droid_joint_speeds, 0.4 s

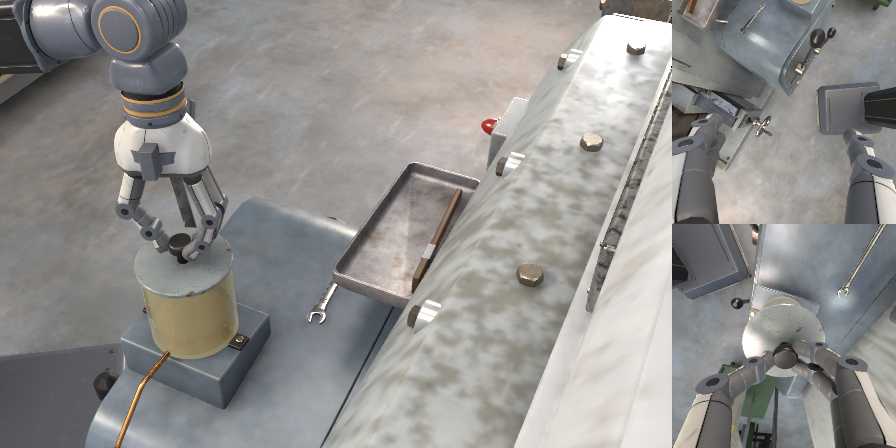R joints 29 103 57 -6 -99 -14, 457 -424 1093, 1 -13 -99, 96 -27 4, 16, tips 0 -17 144, 12 17 146, -12 15 146. L joints -14 116 92 16 -106 12, 517 -9 1220, 9 -29 -95, -99 11 -13, 126, tips 0 75 145, 12 -74 147, -12 -74 147. Torso joints 716. Camera 530 -1096 1693, 10 74 -66, 99 -15 -1

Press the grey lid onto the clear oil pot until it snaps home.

[0.00, 0.02, 0.000, 0.00, -0.02, 0.00, 0.99, 0.000, 0.000, 0.000, 0.000, 0.000, 0.000, 0.000, 0.000, 0.000, 0.00, 0.00, 0.000, 0.00, 0.00, 0.00, 0.00, 0.000, 0.000, 0.000, 0.000, 0.000, 0.000, 0.000, 0.000, 0.000, -0.001]
